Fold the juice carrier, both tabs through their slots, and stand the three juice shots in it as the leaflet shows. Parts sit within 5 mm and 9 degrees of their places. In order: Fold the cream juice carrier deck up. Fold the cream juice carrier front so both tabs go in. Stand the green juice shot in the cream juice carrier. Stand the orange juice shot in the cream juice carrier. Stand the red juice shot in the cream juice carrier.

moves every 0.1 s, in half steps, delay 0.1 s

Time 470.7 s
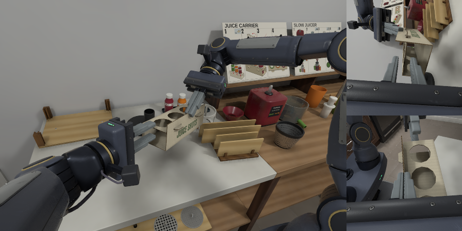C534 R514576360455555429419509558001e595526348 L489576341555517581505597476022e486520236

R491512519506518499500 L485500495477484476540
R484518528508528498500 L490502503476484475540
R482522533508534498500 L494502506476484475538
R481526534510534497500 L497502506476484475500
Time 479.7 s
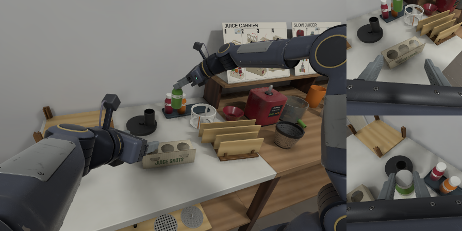C534 R506587427428563529537500593033e586526346 L483590349535555576591500458080e482522237

R450498395498478501500
R449498393498478501500
R447500394500478500500
R449506398500476500500
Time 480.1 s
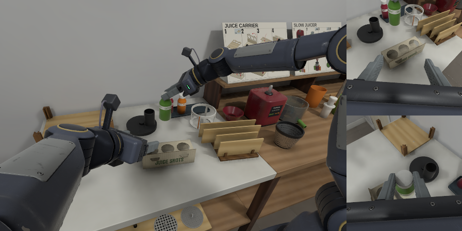C534 R495587404424563517522500598033e588523339 L483590349535555576591500458080e482522237

R452516398500474500500
R463542417500470500500
R476562442500468500500
R488566468498474501500
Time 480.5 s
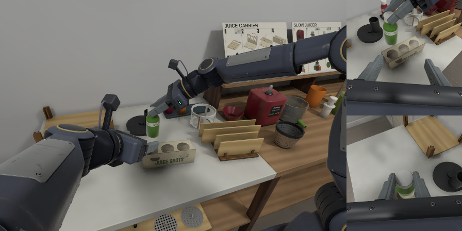C534 R485594385422563501501500600033e586522338 L483590349535555576591500458080e482522237

R499548487498482501500
R504524495
hold
hold
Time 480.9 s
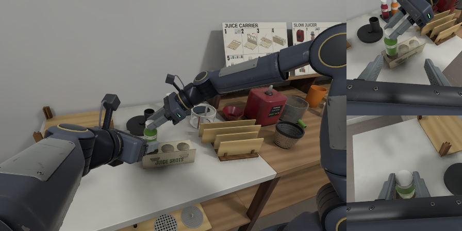C534 R484602382422563492490501600033e583526345 L483590349535555576591500458080e482522237

hold
R504516502502500499500
R504534502
R504542502
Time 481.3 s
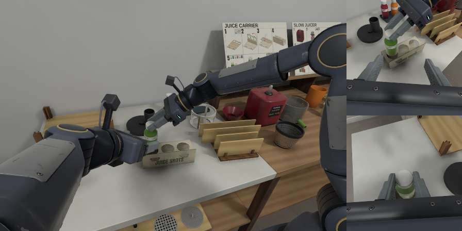C534 R484605383423563493490500600033e583526345 L483590349535555576591500458080e482522237

R503544501501500502500
R502548499
R502552496
R503546498
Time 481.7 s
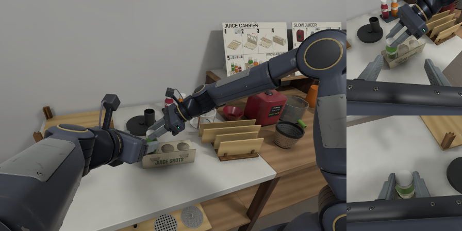C534 R484615383422563493490499600033e581530350 L483590349535555576591500458080e482522237

R503532501
R502516499
hold
hold
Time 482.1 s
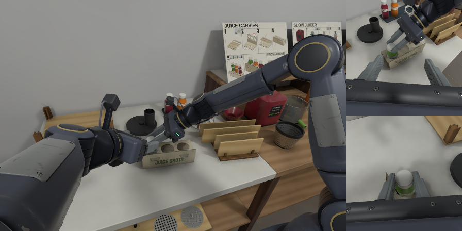C534 R484621383422562493490499600033e580533355 L483590349535555576591500458080e482522237

R503502498499500498517
hold
hold
hold
hold
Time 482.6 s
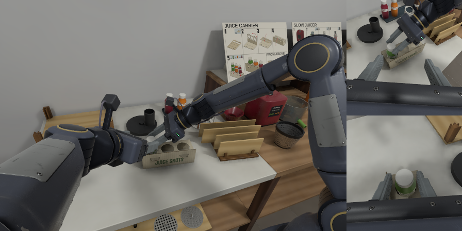C534 R485622383423563493490500600050e580533355 L483590349535555576591500458080e482522237

hold
R503494498
R516474500
R532454507502502499500
R545446534502510499500
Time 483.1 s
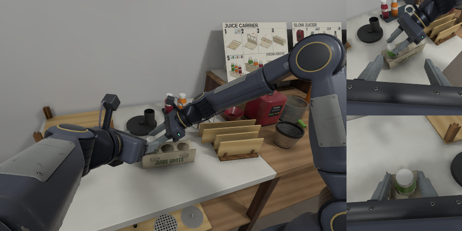C534 R486620383423563493491500600050e581532353 L483590349535555576591500458080e482522237

R549448564500520500500
R546462591498530501500
R542478603500534500500
R539486609500536500500
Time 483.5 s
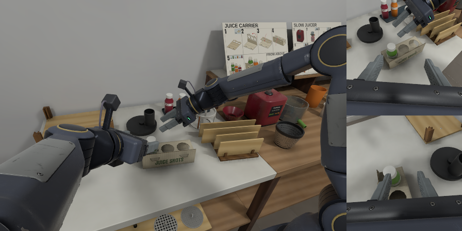C534 R496609398423563506508500600050e588528349 L483590349535555576591500458080e482522237

R539490609500538500500
R540494608500538500500
R541496610503538501500
R541500610503538501500
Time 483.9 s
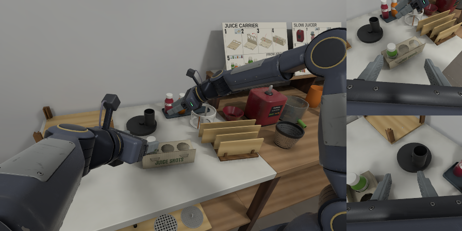C534 R504608419427563524531500595050e586529351 L483590349535555576591500458080e482522237

R541502610500538500500
R540504608500536500500
R543506609500538500500
R541508601502536499500
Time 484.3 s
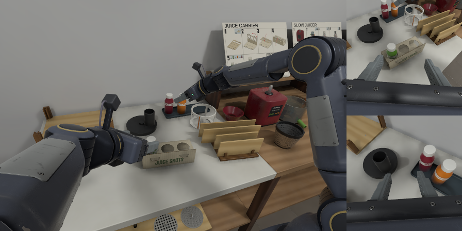C534 R513608444436563544556500583050e581534356 L483590349535555576591500458080e482522237

R537508592502532499500
R530506571503526501500
R522504550501520502500
R511500526
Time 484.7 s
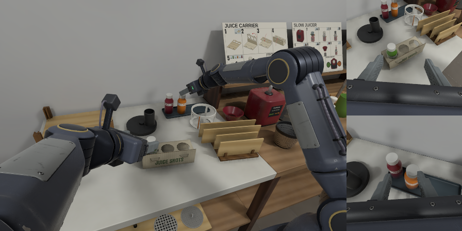C534 R520610463448563557574500567050e573541361 L483590349535555576591500458080e482522237

hold
hold
hold
hold
R494512506
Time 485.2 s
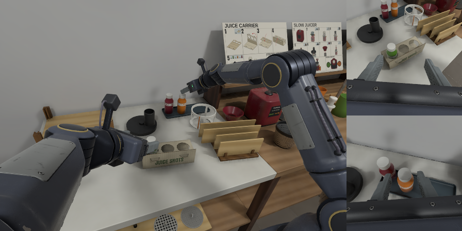C534 R522611467450563560577500564050e572543362 L483590349535555576591500458080e482522237

R489528513
R485538518
R485536518
R487528514
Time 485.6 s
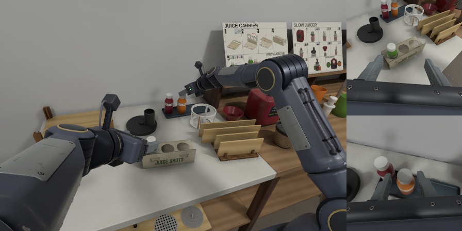C534 R519616470450563559577500564050e570548365 L483590349535555576591500458080e482522237

R492518510500502500500
R498508504
R499502498
hold
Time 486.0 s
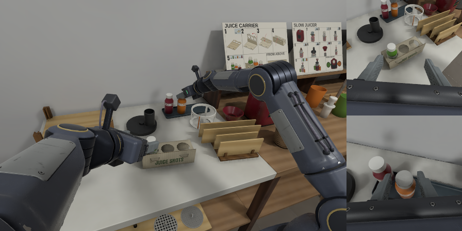C534 R517620472451563560577500564050e568552368 L483590349535555576591500458080e482522237

R501498497500500500460
R502498499500500500460
R502498499500500500460
hold
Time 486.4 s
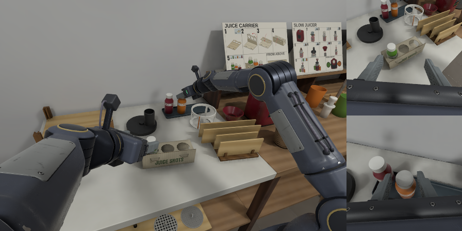C534 R517621472451563560577500564041e567552368 L483590349535555576591500458080e482522237

R501498497502500499466
hold
R502494499500498500500
R502468499500494500500
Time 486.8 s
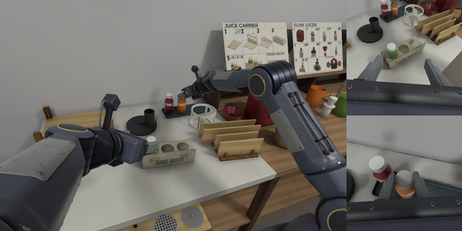C534 R517621472451563560577499564033e567552368 L483590349535555576591500458080e482522237

R501436497501492502500
R500406496501488502500
R499390494500484500500
R495388480500480500500
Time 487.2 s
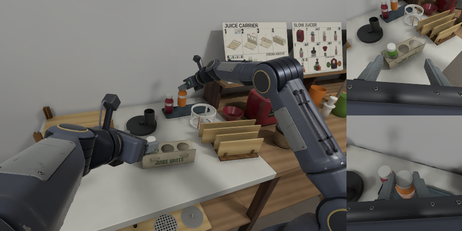C534 R517603472445563555571500571033e570548365 L483590349535555576591500458080e482522237

R490398459500478500500
R485426430501476502500e516452460
R480458403501476502500
R477480386500476500500
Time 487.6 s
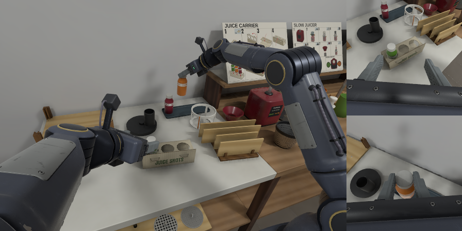C534 R514588461438563546559500580033e573541361 L483590349535555576591500458080e482522237

R477494381500476500500
R477500381500476500500
R479500380500476500500
R478500379499476498500
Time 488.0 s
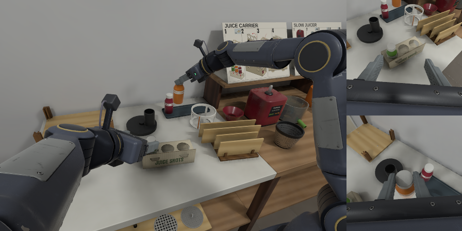C534 R509586436430563535545499589033e580529348 L483590349535555576591500458080e482522237

R479500380499476498500
R478500383500476500500
R478500379500476500500
R480506382498476501500
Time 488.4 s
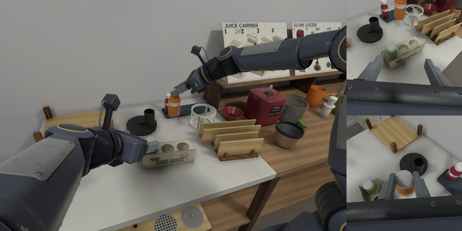C534 R504587411426563523529499596033e588522338 L483590349535555576591500458080e482522237

R480516387498474501500
R485542407500472500500
R489564434500472500500
R496564465500478500500
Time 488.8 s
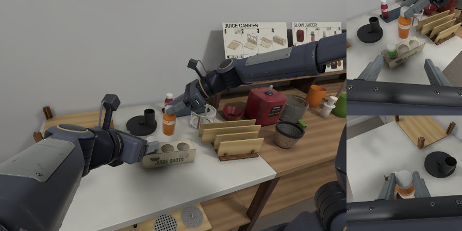C534 R500593389423563508509499600033e594520334 L483590349535555576591500458080e482522237

R501550486500484500500
R502524496500492500500
hold
R502498499
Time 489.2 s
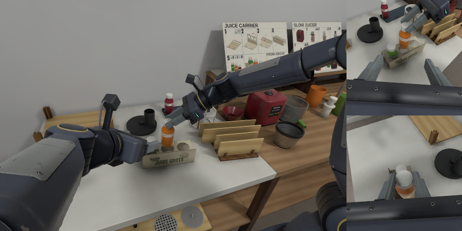C534 R499602386422563500499499600033e591522339 L483590349535555576591500458080e482522237

hold
R502500499
R502516499498500501500
R504534500
R504542500
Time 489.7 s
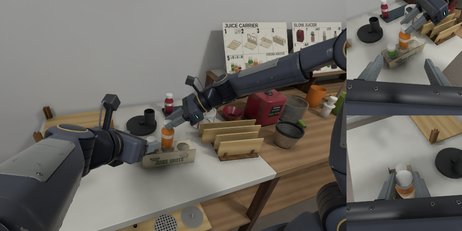C534 R499605386422563500499500600033e591522340 L483590349535555576591500458080e482522237

R502542499
R502548499
R502552499
R503546498
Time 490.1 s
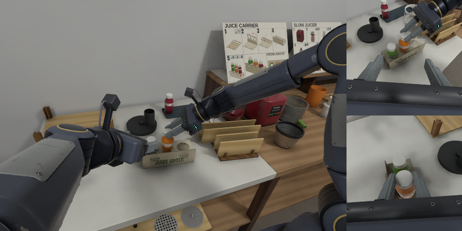C534 R499615386422563500499500600033e588526346 L483590349535555576591500458080e482522237

R503534498
R502516499
R502502499
hold
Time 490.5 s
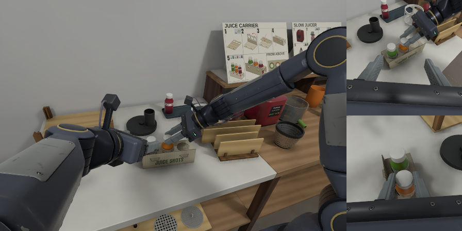C534 R499621386422562499499500600033e587529350 L483590349535555576591500458080e482522237

R502502499499500498500
hold
hold
R502498499500500500500
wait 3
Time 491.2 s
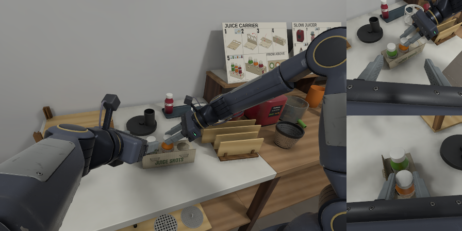C534 R499621386422562499499501600033e587529350 L483590349535555576591500458080e482522237

R502498499500500500517
hold
hold
hold
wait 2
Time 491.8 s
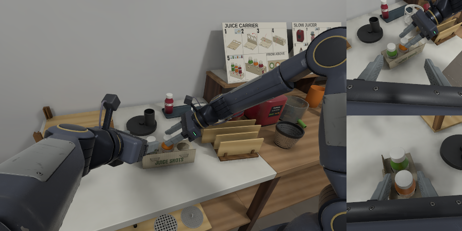C534 R499621386422563499499501600050e586529350 L483590349535555576591500458080e482522237

hold
R512484497
R526466501
R534450522502506499500
R531444549500514500500
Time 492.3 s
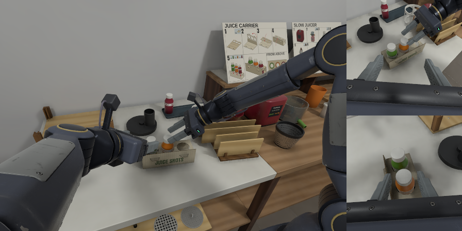C534 R503616387422563500500501600050e589527348 L483590349535555576591500458080e482522237

R519456577500522500500
R506474598500528500500
R498486603500530500500
R497488606500532500500
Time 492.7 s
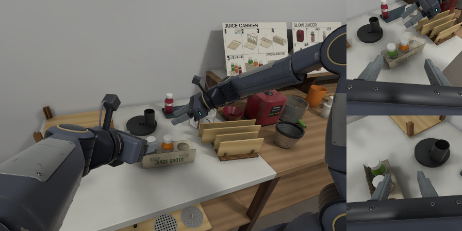C534 R506609405423563513517501599050e590525346 L483590349535555576591500458080e482522237

R497492606500532500500
R497496606502532499500
R500500607502532499500
R499502605501532502500
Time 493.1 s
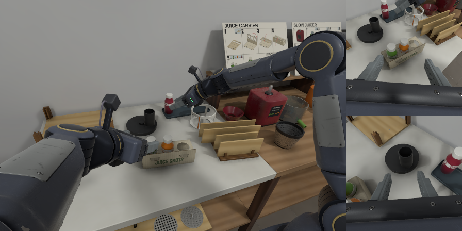C534 R505608428429563530540501592050e582530351 L483590349535555576591500458080e482522237

R500504607501532502500
R500506607502532499500
R500508599502530499500
R500508591501528502500
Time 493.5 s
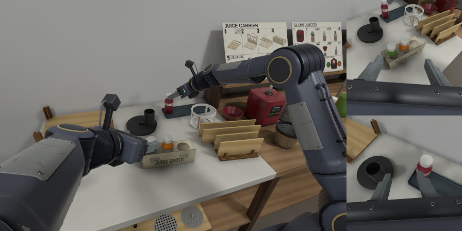C534 R505609454439563547562500579050e568541359 L483590349535555576591500458080e482522237

R500506572501522502500
R502504550502516499500
R503502529502510499500
hold
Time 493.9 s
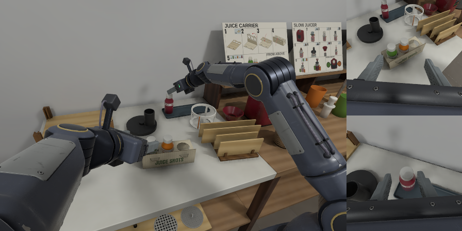C534 R505610465445563554570500571050e562549362 L483590349535555576591500458080e482522237

hold
hold
R494512506
R486528513501500502500
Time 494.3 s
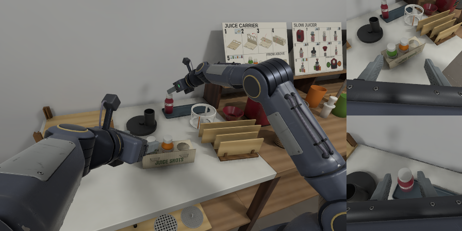C534 R505611466446563555571500570050e561550362 L483590349535555576591500458080e482522237

R484538516
R484536516
R486528513
R491518508
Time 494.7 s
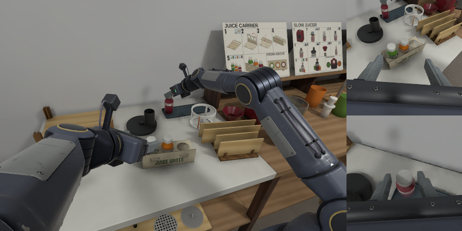C534 R501619470445563555571500570050e559557366 L483590349535555576591500458080e482522237

R498510504
hold
hold
R501496497500500500460
R502498499500500500460
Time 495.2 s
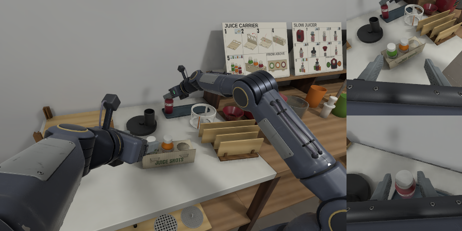C534 R500621471445563555571500570050e558560368 L483590349535555576591500458080e482522237

R502498499500500500460
hold
R501498497500500500460
R501498497500500500467
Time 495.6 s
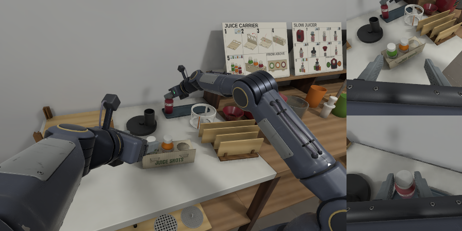C534 R500621471445563555571500570033e558560368 L483590349535555576591500458080e482522237

R501492497
R501468497500498500500
R501438497501494502500
R501410497501490502500
